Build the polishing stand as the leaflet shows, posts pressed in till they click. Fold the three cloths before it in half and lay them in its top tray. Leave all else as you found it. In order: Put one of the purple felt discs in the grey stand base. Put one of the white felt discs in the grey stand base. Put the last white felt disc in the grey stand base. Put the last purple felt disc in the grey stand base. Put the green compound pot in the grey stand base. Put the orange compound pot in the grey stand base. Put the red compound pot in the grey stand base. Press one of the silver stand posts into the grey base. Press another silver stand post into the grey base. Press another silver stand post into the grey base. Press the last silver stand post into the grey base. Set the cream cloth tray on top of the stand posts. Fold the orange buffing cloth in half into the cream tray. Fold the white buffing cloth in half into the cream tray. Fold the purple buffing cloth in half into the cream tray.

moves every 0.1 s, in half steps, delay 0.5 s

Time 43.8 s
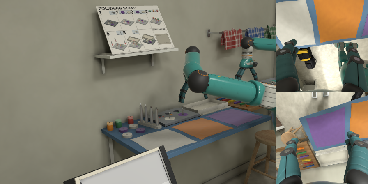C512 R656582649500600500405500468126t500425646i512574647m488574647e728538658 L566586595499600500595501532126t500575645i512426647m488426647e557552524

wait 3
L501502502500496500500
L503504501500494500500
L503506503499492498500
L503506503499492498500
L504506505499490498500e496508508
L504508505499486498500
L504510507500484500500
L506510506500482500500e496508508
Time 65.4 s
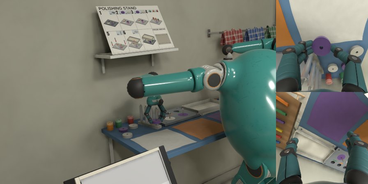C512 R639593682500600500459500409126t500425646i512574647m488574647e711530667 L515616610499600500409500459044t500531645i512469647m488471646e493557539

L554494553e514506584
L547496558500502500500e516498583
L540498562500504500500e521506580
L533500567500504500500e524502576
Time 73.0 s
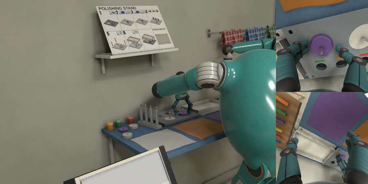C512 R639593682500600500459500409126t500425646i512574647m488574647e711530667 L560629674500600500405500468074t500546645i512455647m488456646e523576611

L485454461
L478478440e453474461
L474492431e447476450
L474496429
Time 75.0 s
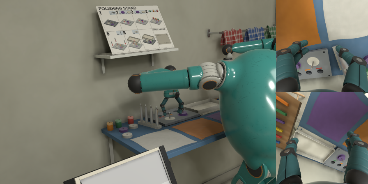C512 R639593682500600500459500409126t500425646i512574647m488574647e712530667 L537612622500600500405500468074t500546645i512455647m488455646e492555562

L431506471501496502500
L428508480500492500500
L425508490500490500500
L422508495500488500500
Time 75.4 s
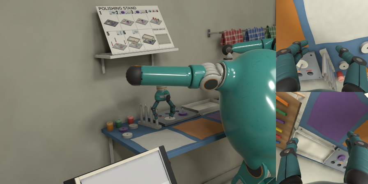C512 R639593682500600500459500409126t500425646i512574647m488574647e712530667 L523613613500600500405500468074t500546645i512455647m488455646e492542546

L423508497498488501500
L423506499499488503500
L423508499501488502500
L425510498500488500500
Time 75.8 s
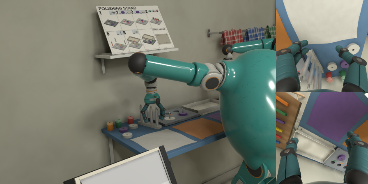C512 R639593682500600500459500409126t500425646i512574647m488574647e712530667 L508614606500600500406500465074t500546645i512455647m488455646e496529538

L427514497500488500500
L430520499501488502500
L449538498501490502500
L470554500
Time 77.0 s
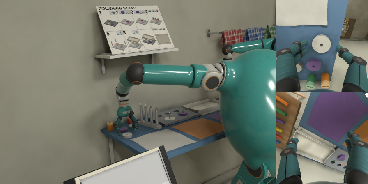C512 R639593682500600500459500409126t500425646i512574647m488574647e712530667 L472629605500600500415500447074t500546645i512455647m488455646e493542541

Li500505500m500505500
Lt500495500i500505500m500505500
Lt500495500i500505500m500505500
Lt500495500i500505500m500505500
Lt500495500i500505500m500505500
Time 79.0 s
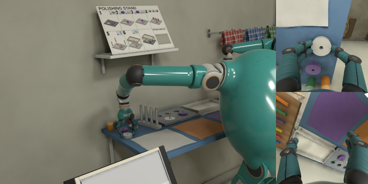C512 R639593682500600500459500409126t500425646i512574647m488574647e711530667 L472632605500600500415500447046t500532645i512469647m488469647e493543541

L504464499
L512454498
L535454497
L558462497
L571472499
L577482501
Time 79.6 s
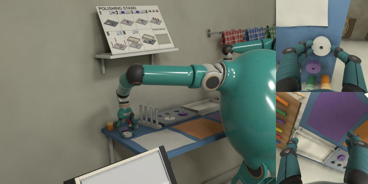C512 R639593682500600500459500409126t500425646i512574647m488574647e711530667 L472630605500600500415500447044t500531645i512470647m488470647e493542540

L578486501499500498500
L578486501
L577486503
L576488506
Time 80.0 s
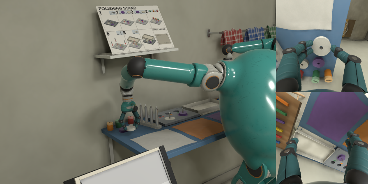C512 R639593682500600500459500409126t500425646i512574647m488574647e711530667 L479621605499600500415499448044t500531645i512470647m488470647e495533538

L576490512
L574490519
L573492528
L572492537
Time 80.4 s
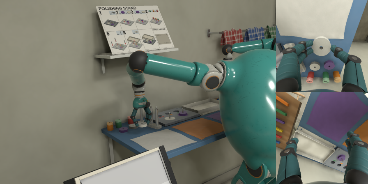C512 R639593682500600500459500409126t500425646i512574647m488574647e711530667 L496617605499600500415499448044t500531645i512470647m488470647e497528537

Re502500499 L567494543e484580558
L565496543e492576570
L568494545e499572578
L566496545497502499500e502564580
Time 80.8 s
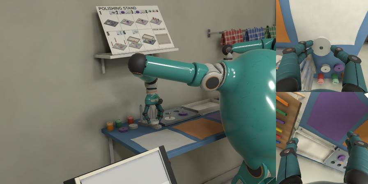C512 R639593682500600500459500409126t500425646i512574647m488574647e711530667 L512615607499600500415499447044t500531645i512470647m488470647e495532539

L558496552e511558587
L546496560500504500500
L526496569502510499500
L511502576500514500500
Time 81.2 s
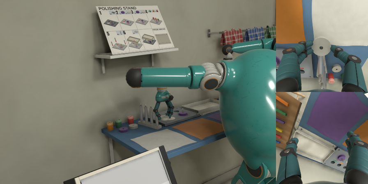C512 R639593682500600500459500409126t500425646i512574647m488574647e711530667 L527614616499600500415500447044t500531645i512470647m488470647e492549550

L499502578500516500500
L492502577500516500500
L488500576503514501500
L490502571503512501500
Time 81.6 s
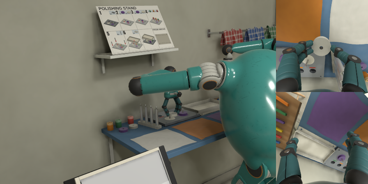C512 R639593682500600500459500409126t500425646i512574647m488574647e712530667 L539613627500600500414500448044t500531645i512470647m488470647e494561569

L493502559502512499500
L493502549500510500500
L495500534501506502500
L496500520503504501500
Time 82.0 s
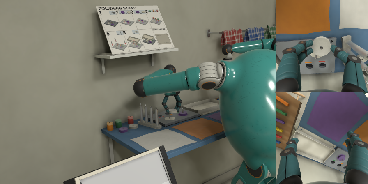C512 R639593682500600500459500409126t500425646i512574647m488574647e711531667 L540613644500600499409500458044t500531645i512470647m488470647e499566583

L499500509502502499500
hold
hold
L500500500
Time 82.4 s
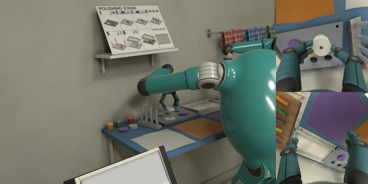C512 R639593682500600500459500409126t500425646i512574647m488574647e711531667 L538613657500600499406500466044t500531645i512470647m488470647e504567592

L500504500
L498510501
L498512501
L500512500
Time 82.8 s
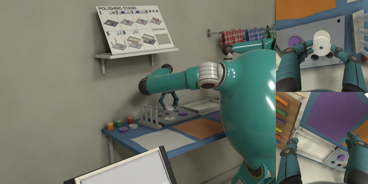C512 R639593682500600500459500409126t500425646i512574647m488574647e711531667 L537613659500600500405500468044t500531645i512470647m488470647e505567594

L499512498
L499512498
L500510500
L500510500
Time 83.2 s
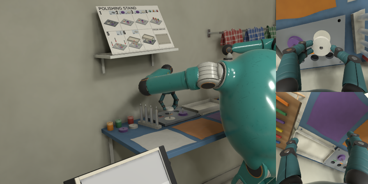C512 R639593682500600500459500409126t500425646i512574647m488574647e712531667 L537615660500600500405500468044t500531645i512470647m488470647e505567594

L500512500
L500512500
L500512500
L500512500
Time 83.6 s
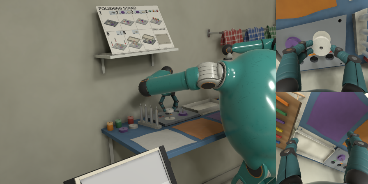C512 R639593682500600500459500409126t500425646i512574647m488574647e712531667 L537617659500600500405500468044t500531645i512470647m488470647e505568593

L500512500
L500510500
L500510500
L500512500
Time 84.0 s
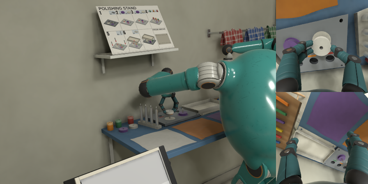C512 R639593682500600500459500409126t500425646i512574647m488574647e712531667 L537619659500600500405500468044t500531645i512470647m488470647e505569593

L500512500
L500512500
L500512500
L500512500
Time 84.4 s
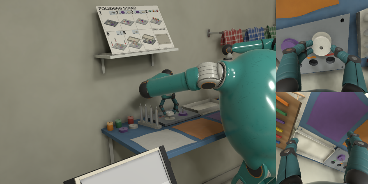C512 R639593682500600500459500409126t500425646i512574647m488574647e712531667 L537622659500600500405500468044t500531645i512470647m488470647e505570593

L500512500
L500510500
L502510499
L500512500
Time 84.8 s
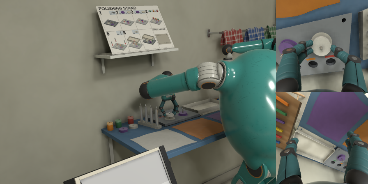C512 R639593682500600500459500409126t500425646i512574647m488574647e712531667 L537624659500600500405500468044t500531645i512470647m488470647e505572593

L500512500
L500508500
L500500500
hold
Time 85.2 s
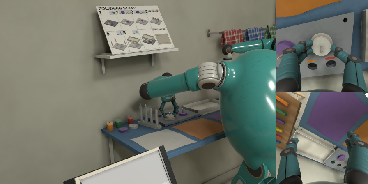C512 R639593682500600500459500409126t500425646i512574647m488574647e712531667 L537627659500600500405500468044t500531645i512470647m488470647e506573593

hold
hold
hold
hold
Lt500492498
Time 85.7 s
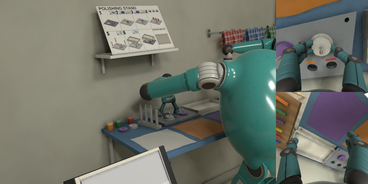C512 R639593682500600500459500409126t500425646i512574647m488574647e711531667 L537628659500600500405500468044t500531645i512470647m488470647e506574592

Lt500496499i500503499m500503499
Lt500501500i500499500m500499500
Lt500502500i500498500m500498500
Lt500503500i500497500m500497500
Lt500503500i500496500m500496500
Lt500509500i500492500m500492500
Lt500511500i500489500m500489500
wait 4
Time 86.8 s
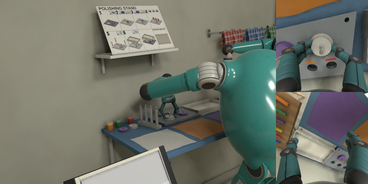C512 R639593682500600500459500409126t500425646i512574647m488574647e712531667 L537628659500600500405500468051t500534645i512467647m488467647e506574592

L500498500
L500490500
L500480500
L500464500
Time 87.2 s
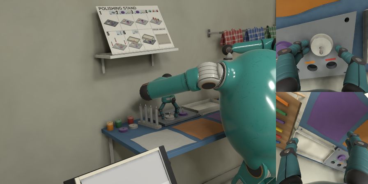C512 R639593682500600500459500409126t500425646i512574647m488574647e712531667 L537628659500600500405500468072t500545645i512456647m488456647e506574592

L501450497
L504442488
L508440474
L512458454
L519480437
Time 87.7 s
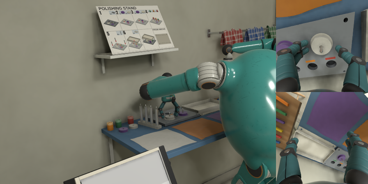C512 R639593682500600500459500409126t500425646i512574647m488574647e712531667 L537626659500600500405500468072t500545645i512456647m488456647e506573593

L522496427
L521498425
L520500428
L517500427
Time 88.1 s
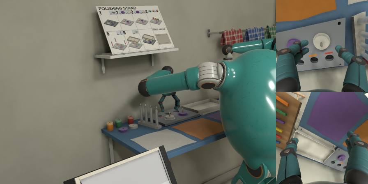C512 R639593682500600500459500409126t500425646i512574647m488574647e712531667 L538614657500600500405500468072t500545645i512456647m488456647e504567592

L499500429497502499500
L477502434497504499500
L455504443500506500500
L442504452500508500500
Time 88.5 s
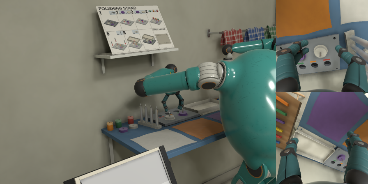C512 R639593682500600500459500409126t500425646i512574647m488574647e712531667 L542612642500600500405500468072t500545645i512456647m488456647e499566583

L436504456500508500500
L435504459500506500500
L435504459500506500500
L433502459500508500500
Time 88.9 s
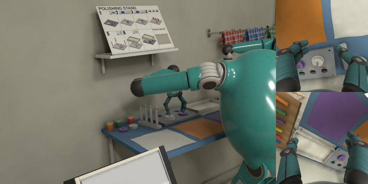C512 R639593682500600500459500409126t500425646i512574647m488574647e712531667 L542612627500600500405500469072t500545645i512456647m488456647e494562570

L435502459500508500500
L434504461500508500500
L430506475500508500500
L429506497500510500500
